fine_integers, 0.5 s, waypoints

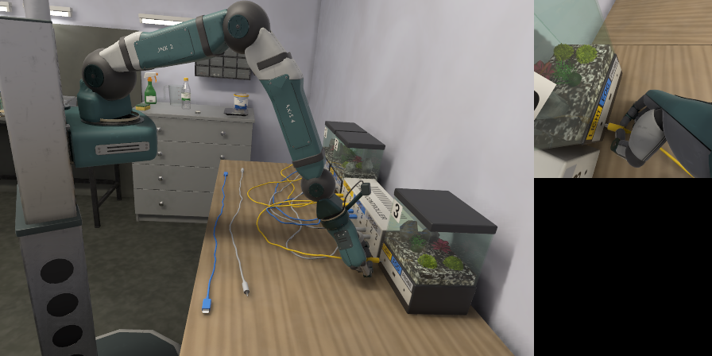R 527 -450 29, 78 4 -62, -42 -71 -57, 1, tips 18 34 107, 18 56 109, 7 46 62. Base. Camera -91 -897 491, 53 77 -35, 84 -54 8
52718,-45014,2930,-23558,9534,-11147,143,1819,3416,10657,1849,5550,10866,674,4569,6204,0,0,0

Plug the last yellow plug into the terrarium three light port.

53643,-45552,2979,-23567,9536,-11140,90,1920,4527,10000,2150,4335,9995,680,4501,6169,0,-2,1
